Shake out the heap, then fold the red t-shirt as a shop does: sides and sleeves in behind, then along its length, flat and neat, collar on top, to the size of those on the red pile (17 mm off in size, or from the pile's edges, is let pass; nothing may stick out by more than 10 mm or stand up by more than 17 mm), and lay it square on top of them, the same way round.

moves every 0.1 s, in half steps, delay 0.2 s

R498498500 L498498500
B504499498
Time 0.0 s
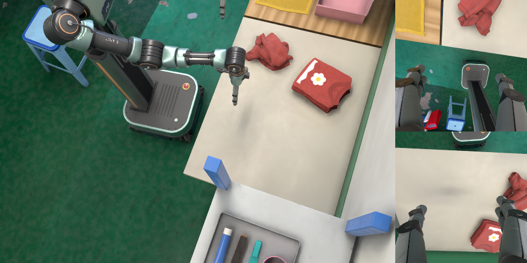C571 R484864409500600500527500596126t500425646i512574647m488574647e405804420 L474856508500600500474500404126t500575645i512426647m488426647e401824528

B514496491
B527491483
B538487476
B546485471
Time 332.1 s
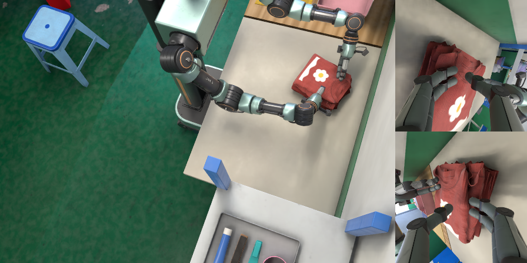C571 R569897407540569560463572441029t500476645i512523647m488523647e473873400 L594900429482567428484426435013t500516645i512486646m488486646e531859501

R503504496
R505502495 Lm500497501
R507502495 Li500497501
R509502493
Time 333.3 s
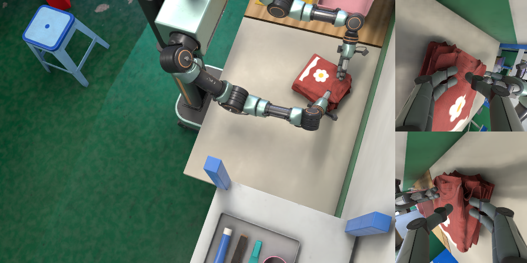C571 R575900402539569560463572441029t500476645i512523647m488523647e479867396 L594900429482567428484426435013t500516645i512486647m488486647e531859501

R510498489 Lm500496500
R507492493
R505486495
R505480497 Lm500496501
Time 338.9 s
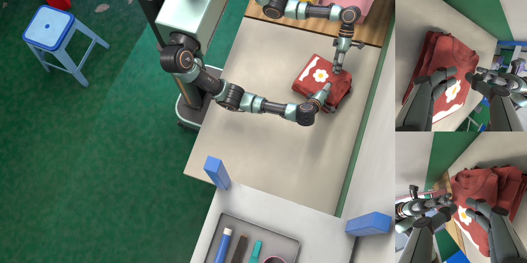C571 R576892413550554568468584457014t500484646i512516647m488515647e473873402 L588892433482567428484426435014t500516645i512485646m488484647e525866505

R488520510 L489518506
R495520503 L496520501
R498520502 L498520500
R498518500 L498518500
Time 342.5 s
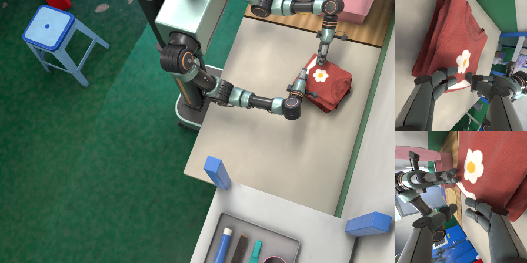C571 R554892431531543585485590459014t500484646i512515646m488515646e463880410 L573894445482567428484426435014t500516645i512485647m488485647e513877515

R498520500 L498518502
R498516500 L498516500
R498512502 L498512500
R498510500m500501501 L498508500i500499500m500499500
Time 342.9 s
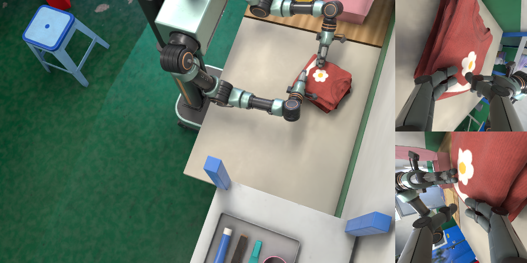C571 R554897431531543585485590459013t500484646i512515646m488514646e462880410 L573898445482567428484426435013t500516645i512486647m488486647e512877515

Rm500502501 Lm500498500
Ri500502501m500503502 Li500498500
R498498502i500504501m500505502 L498494500m500497500
R498494502 L498488500m500496501
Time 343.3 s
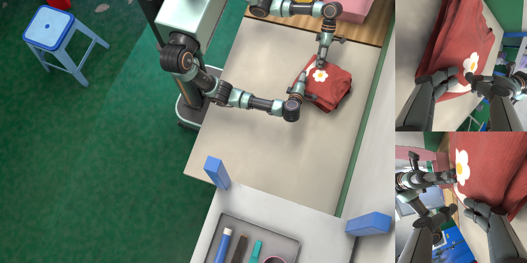C571 R554898431531543585485590459011t500484646i512512646m488512646e462880410 L573900445482567428484426435012t500516645i512487646m488487646e512877515

R498488500m500505501 L496478499i500497501
R498482500i500504501m500505501 L494472499498500500500m500497501
R496476497 L489474494498502500500i500499500
R496472497t500497500i500505501m500505500 L481480491498504500500m500501500
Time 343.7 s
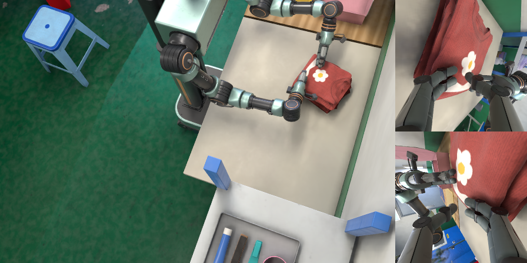C571 R554896431531544585485590459014t500484646i512515646m488515647e462880410 L573897445482567428484426435014t500516645i512485647m488484647e512877515

R497474493i500502500m500502499 L476484486498506502500i500501500
R497480491500502500500t500496500i500502500 L472490483498506502500
R496484485498506500500t500497500i500502500m500501500 L472496483496506501500
R494486477498508502500t500496500i500503500m500503500 L472502485
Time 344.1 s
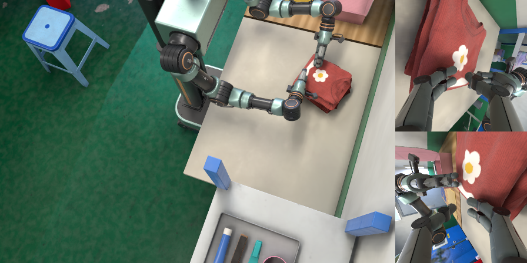C571 R553892430531543585485590459020t500482646i512519647m488519647e462880410 L569893442479566428482425437014t500516645i512485647m488485647e511878514

R493486468496510501500t500496500i500504500m500504500 L476506488498504500500
R492488460496510501500 L483508491498504500500
R493488456498508502500t500496500i500504500m500504500 L491514494
R495490455498508502500 L496520499
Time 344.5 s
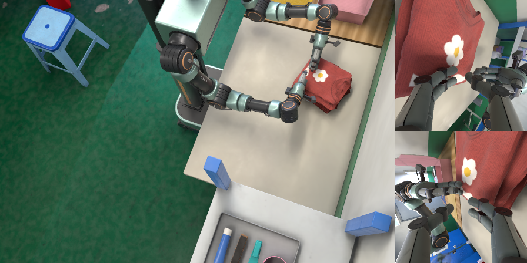C571 R553889425536546581481589458027t500477646i512522647m488522647e460880407 L564894439477565427480424439014t500516645i512485647m488485647e507879511

R495490455496508501500t500495500i500505500m500505500 L498520502
R493492454496508501500t500497500i500503500m500503500 L498516502
R495492459498510502500t500495500i500505500m500505500 L498512502
R498492465498510500500t500497500m500503500 L498508502
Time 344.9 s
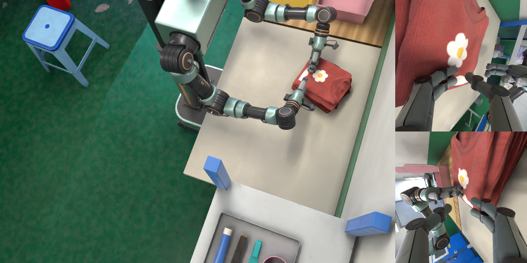C571 R552887414540548578478588457036t500473646i512526647m488526647e458880399 L564898439476564427480423439013t500516645i512485647m488486647e506879511

R497494469494506499500t500494500i500506500m500506500 L498506502m500498500
R499494471494504499500t500497500i500503500m500503500 Li500498500
R500492474494504497500t500494500i500505500m500506500 L498496500i500497500
R500492474494504497500t500497500m500503500 L498488500m500496501
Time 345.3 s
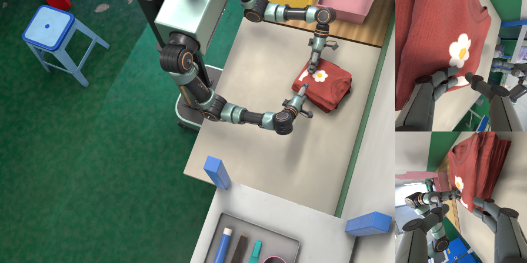C571 R551886407544551574475586456046t500468646i512531647m488531647e455880393 L564899439477564427480423439012t500516645i512487646m488487646e505880511

R500492476492504499500t500494500i500506500m500506500 L498480500i500496501m500495501
R500494476492504499500t500497500i500503500m500503500 L496474497i500497501m500496501
R500494478494504497500t500495500i500505500m500506500 L491474492m500497501
R501494480494504497500m500504500 L488478486i500501500m500500501
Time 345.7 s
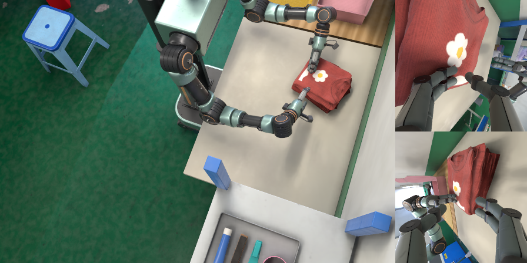C571 R552885401547554570475584453056t500463646i512536647m488536647e454879389 L563897439476564427480423439014t500516645i512485646m488484646e506879511

R501494480494504497500t500494500i500506500m500506500 L485486481m500502500
R503494480492504499500t500497500m500503500 L483490477
R503496484494504499500t500495500i500506500m500505500 L482498477
R502496488494504499500 L481502479
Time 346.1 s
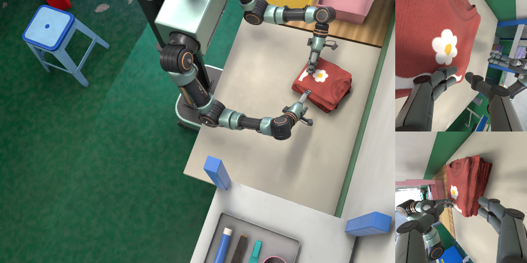C571 R552884396550556567475583450066t500458646i512541647m488541647e453878386 L561893435476564427480423439015t500516645i512485647m488484647e505879508

R499498492t500494500i500505500m500506500 L484506483
R499498496498502498500 L490508488
L495514493
R500498502i500501499 L496520499
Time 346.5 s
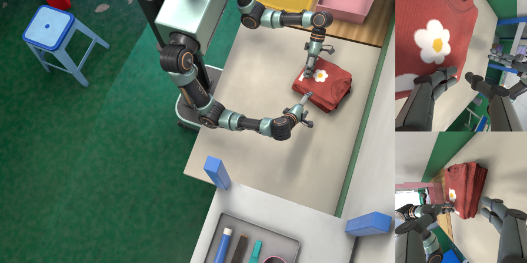C571 R553884393552558563474581448076t500453646i512546647m488546647e453877385 L558894431476564427480423439014t500516645i512485647m488485647e501879503

L498520502
L500518502
L500512502
L498508502
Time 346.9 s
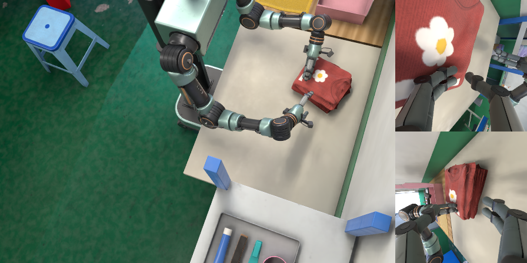C571 R553884393552557563474581448080t500451646i512547647m488548647e453877385 L558898430476564427480423439014t500516645i512485647m488485647e500880503

hold
hold
L498494500i500498501m500498500
L498486500
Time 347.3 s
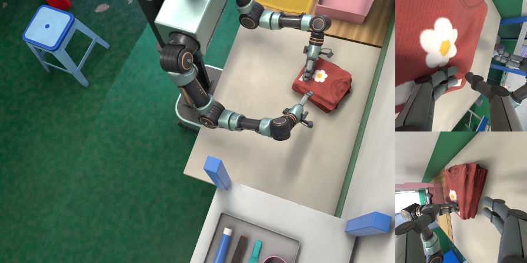C571 R553884393552557563474581448080t500451646i512548646m488548647e453877385 L558900430476564427480423439012t500516645i512487646m488487646e500880503

R498498500 L500478500i500497501m500497501
L504472501
L512470498i500499500m500499500
L521474497m500501500
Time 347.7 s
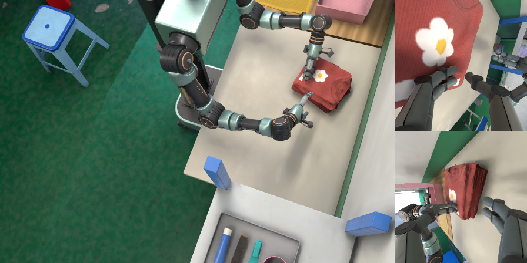C571 R553884393552557563474581448080t500451646i512548646m488548647e453877384 L558897430476564427480423439014t500516645i512485647m488485647e500880503

L531480495i500501500
L535484494
L533490495
L525494496
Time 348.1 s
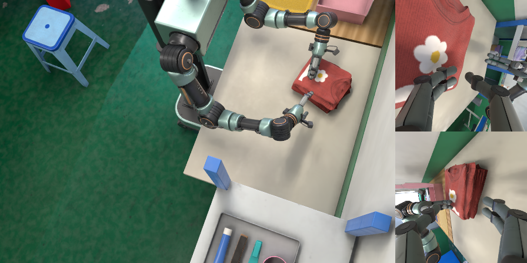C571 R553884393552557563474581448080t500451646i512548646m488548647e453877384 L563892429476564427480423439014t500516645i512484647m488485647e506877502

L512496498
hold
hold
hold
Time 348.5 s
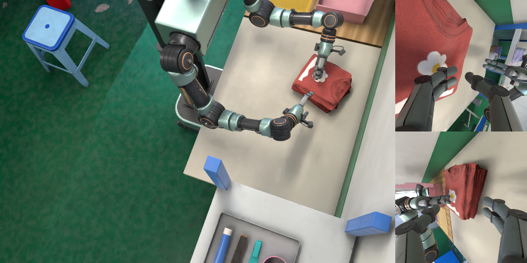C571 R553884393552557563474581448080t500451646i512548646m488548647e453877384 L568891428476564427480423439014t500516645i512485647m488485647e511874501

R499500504500500502500t500502500i500498500m500499500 L503498505
R501504506t500508500i500494500m500495500 L511498506
R504508511499498504500t500502500i500498500m500499500 L523498508502498500500
R503512517497496504500t500509499i500493500m500494499 L533500511
R505514519497496506500t500500499i500497500m500497499 L540500515502496498500
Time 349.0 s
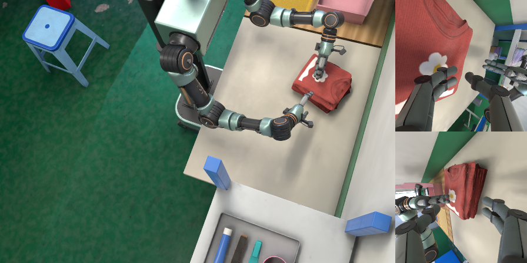C571 R553885393552558563474581448076t500453646i512546646m488547647e453877385 L569891428476564427480423439014t500516645i512485647m488485647e512874502

R507518519499496508500t500502500i500495500m500495500 L542500517
R507516519499496506500t500503500 L540498515500496500500
R505516517499496506500t500510500i500493500m500494500 L538500514502496500500
R505516517497496508500t500501500i500499500m500499500 L533500511502496498500
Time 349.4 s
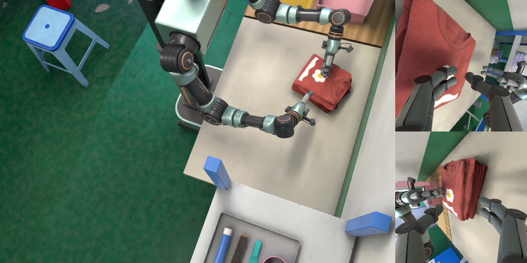C571 R555888397547561564472579446067t500457645i512541646m488542646e457878389 L577891431478565428481424437014t500516645i512485647m488485647e518871504

R506516515497496508500t500509499i500492499m500492499 L525500510502496498500
R506514515499496506500t500501500i500497500m500497500 L517502507502496498500
R506512515499498506500t500506500i500496500m500496500 L511502506502496498500
R504512513499498508500t500513498i500491499m500491499 L504502503
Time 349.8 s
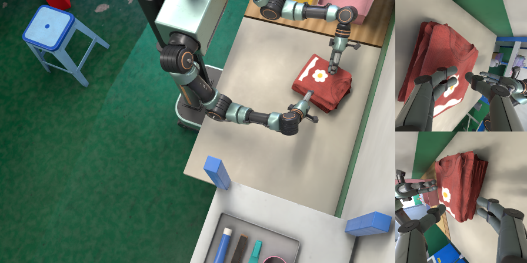C571 R556892400542564564469577444057t500463645i512536646m488538646e461877392 L585892433480566428483425436014t500516645i512485647m488485647e524867505

R504512511499496506500t500501500i500499500m500499500 L500504502
R505510509t500505499i500495499m500495499 L498506500
R504510511t500496501i500501501m500499501 L498510502
R503510509i500500501 L498512502
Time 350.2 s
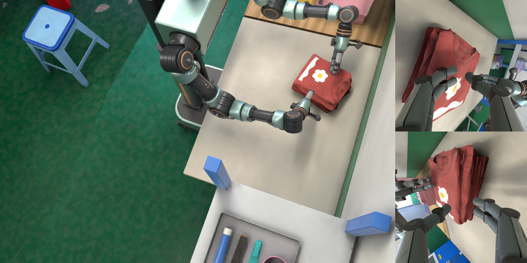C571 R557896403537566565467575443040t500473644i512529646m488530646e464876395 L587893434482567428484426435014t500516645i512485647m488485647e524867505

R503510509t500499501i500500501m500499501 L500514502
R503508507t500503500i500498500m500499500 L500514500
R503508507t500502500m500498500 L498514500
R503506505t500504499i500496499m500496499 L498514502
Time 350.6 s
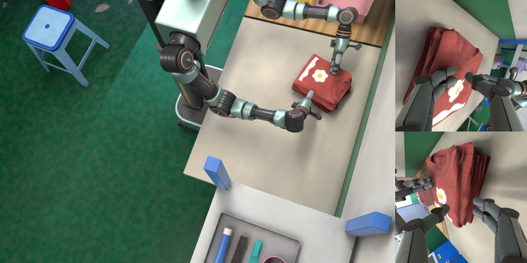C571 R559898405537566565467575443043t500470645i512530647m488530647e465876397 L587896434482567428484426435014t500516645i512485647m488485647e524867505

R503504505t500501500i500498500m500497500 L498514502
Rt500504500i500497500m500497500 L498508502
R502500502t500499500i500501500m500501500 L498506500
R501500504t500499500i500500501m500500501 Li500499500m500497500
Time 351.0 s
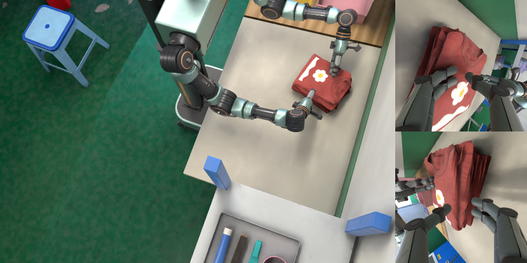C571 R560900406537566565467575443036t500473645i512527646m488527646e466876398 L587899434482567428484426435013t500516645i512485647m488486647e524867505

R503500507m500500501 L498502500
R505498509m500499500 Lm500496501
R507498509i500499500 Li500498500m500495501
R507498509 Lm500495502
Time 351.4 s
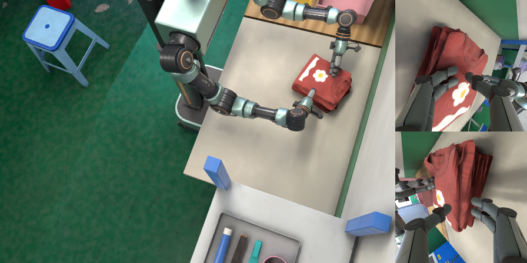C571 R560900407537566565467575443036t500473645i512527647m488527647e466876398 L587900434482567428483426435012t500516645i512486647m488488646e524867505

R507498509 Lm500494502
R505498509 Li500497500
R505498509 Lm500494502
R506498511 Li500497501
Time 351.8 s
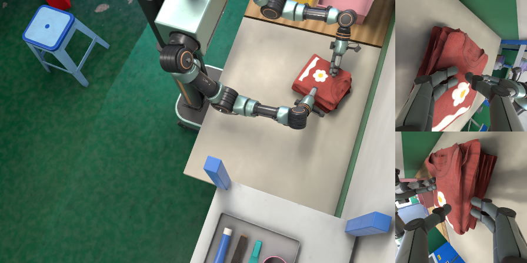C571 R562900408537566565467575443036t500473645i512526647m488525647e468876400 L587900434482567428483426435012t500516645i512486646m488487646e524867505

R506498511 Lm500494502
R505498509 Lm500494502
R503498507m500501500 Lm500493502
R501496504
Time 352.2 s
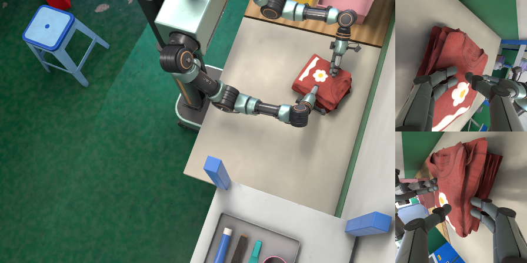C571 R564900410537566565467575443036t500473645i512526647m488525647e469875401 L587900434482567428483426435013t500516645i512485646m488486646e524867505

R500492500
R498484498
R496478497 Li500498501m500493501
R496474497
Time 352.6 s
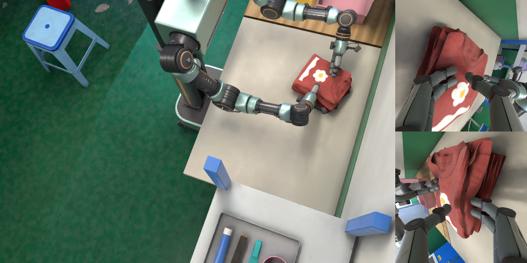C571 R564899411537566565467575443036t500473645i512526647m488526647e470875402 L587899434482567428483426435013t500516645i512485646m488486647e524867505

R496472497
R495472495
R493476493500500502500
R496486489 Lm500493502
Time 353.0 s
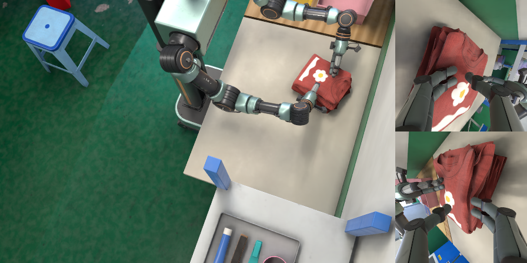C571 R564895410537566565467575443036t500473645i512526647m488526647e470875401 L587899434482567428483426435014t500516645i512485647m488485646e524867505

R500494488500500500500
R507498483
R512498476
R513496472 Li500499500
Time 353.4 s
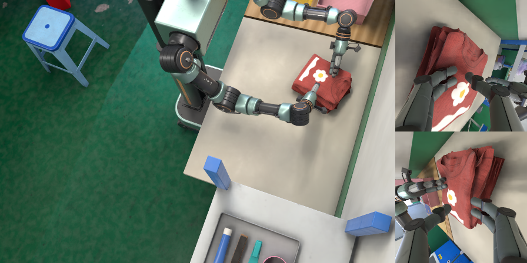C571 R563891408537566565467575443036t500473645i512526647m488526647e470874399 L587899434482567428483426435014t500516645i512485647m488485646e524867505

R510496473
R507498479
R504498488 Lm500493502
R503498494
